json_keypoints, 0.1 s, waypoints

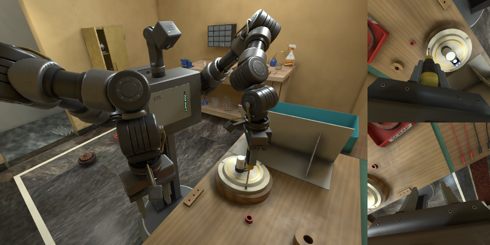R 490 -271 247, 1 0 -100, 0 -100 0, 56. L 513 76 225, 1 1 -100, -73 69 0, 29. Base. Camera 783 -356 634, -74 47 -48, 57 82 -7
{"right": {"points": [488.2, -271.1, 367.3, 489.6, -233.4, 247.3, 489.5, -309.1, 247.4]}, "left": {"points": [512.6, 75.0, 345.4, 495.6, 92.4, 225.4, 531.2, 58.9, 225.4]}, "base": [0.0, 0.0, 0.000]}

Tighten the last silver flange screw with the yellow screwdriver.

{"right": {"points": [488.8, -271.9, 367.0, 490.0, -234.2, 247.0, 489.9, -309.8, 247.0]}, "left": {"points": [513.6, 75.2, 347.4, 508.1, 83.4, 227.4, 520.4, 67.5, 227.4]}, "base": [0.0, 0.0, -0.001]}
